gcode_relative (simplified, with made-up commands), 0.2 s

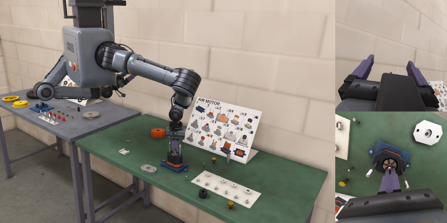R 327 -302 937, 0 0 -100, -79 61 0, 2. L 328 233 1246, 86 0 51, 0 -100 0, 94. Base. Camera -401 -1396 1640, 49 80 -35, 85 -52 2

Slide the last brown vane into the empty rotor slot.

T1 G91 G1 X0.1 Y0.3 Z-1.1 A0.0 B0.0 C0.5 S17.5
